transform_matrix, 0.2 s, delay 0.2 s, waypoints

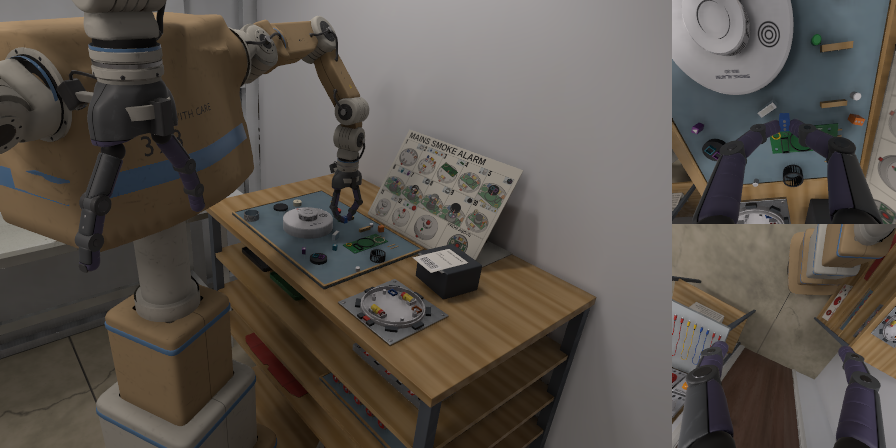R 291 -287 464, 0 0 -100, 0 100 0, 126, tips 0 -74 146, 0 74 147. L 135 569 75, 1 0 -100, 52 85 0, 6, tips 0 13 145, 0 -10 146. Base. Camera 657 -624 707, -37 81 -45, 90 44 5
right matrix: -1.000 0.002 -0.002 0.291 0.002 1.000 -0.001 -0.287 0.002 -0.001 -1.000 0.464; gripper: 0.126; thumb: 0.000 -0.074 0.146; index: 0.000 0.074 0.147
left matrix: -0.852 0.523 0.005 0.135 0.523 0.852 0.002 0.569 -0.003 0.004 -1.000 0.075; gripper: 0.006; thumb: 0.000 0.013 0.145; index: 0.000 -0.010 0.146
base: 0.000 0.000 0.000

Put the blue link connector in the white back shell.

right matrix: -1.000 0.002 -0.001 0.291 0.002 1.000 0.001 -0.286 0.001 0.001 -1.000 0.464
left matrix: -0.824 0.566 0.000 0.226 0.566 0.824 -0.002 0.489 -0.001 -0.002 -1.000 0.074; gripper: 0.000; thumb: 0.000 -0.001 0.139; index: 0.000 0.011 0.136
base: 0.000 -0.001 0.001
